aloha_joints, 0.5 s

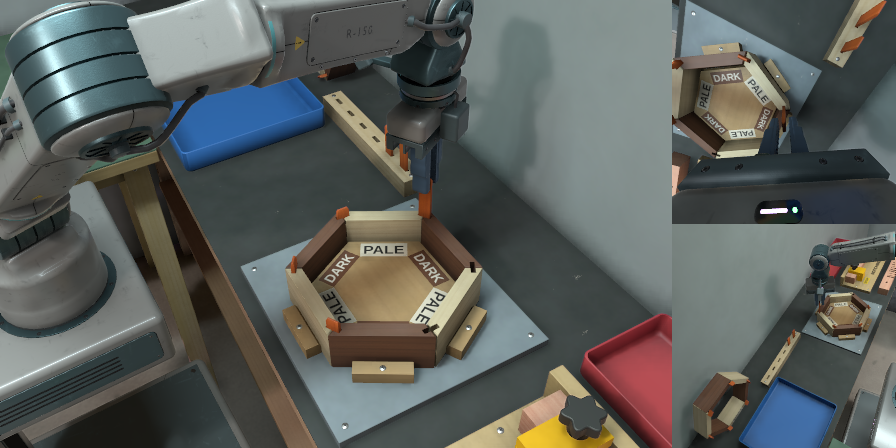R joints -105 -47 -102 97 -48 76 76, 515 -222 124, 1 0 -100, 90 44 1, 14. Torso joints 397. Camera 117 -742 654, 34 65 -68, 86 -51 -7
[-1.832, -0.827, -1.784, 1.694, -0.833, 1.325, 1.324, 0.13, 0.397]

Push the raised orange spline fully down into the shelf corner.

[-1.806, -0.807, -1.762, 1.686, -0.813, 1.347, 1.303, 0.13, 0.397]
